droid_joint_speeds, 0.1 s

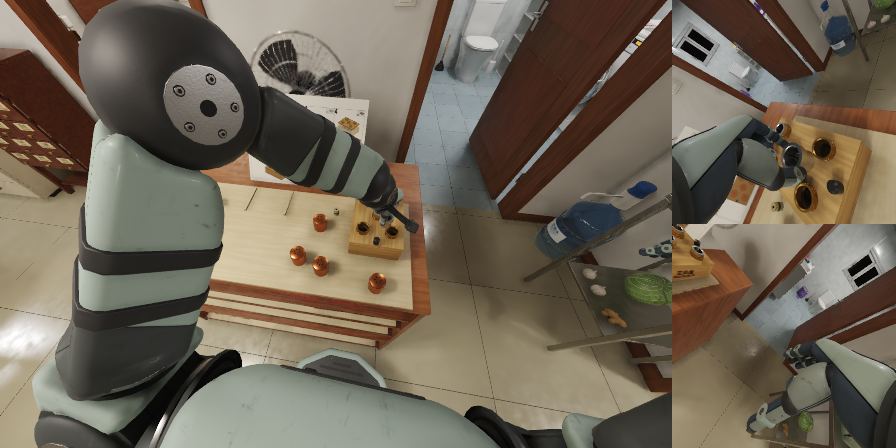R joints 157 1 -82 118 -66 -21 -30, 345 -461 287, 1 -1 -100, 100 -4 1, 81, tips 13 -10 103, 18 89 104, 3 90 105, -11 90 102. L joints 145 -12 36 106 17 -1 3, 493 -52 160, 1 0 -100, -92 40 0, 19, tips 12 -17 105, 12 -60 105, 6 -36 58, -9 -34 51. Torso joints 711. Base. Head 11 54. Camera 125 12 614, 57 11 -81, 19 -98 0

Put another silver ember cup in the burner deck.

[0.00, -0.01, 0.00, 0.01, 0.00, 0.00, -0.01, 0.00, 0.000, 0.000, 0.000, 0.000, 0.000, 0.000, 0.000, 0.000, 0.000, 0.000, 0.000, 0.000, -0.26, -0.05, 0.24, -0.24, 0.32, 0.01, -0.06, 0.95, 0.000, 0.000, 0.000, 0.000, 0.000, 0.000, 0.000, 0.000, 0.000, 0.000, 0.000, 0.000, 0.002, 0.000, 0.000, 0.00, 0.00, 0.00]
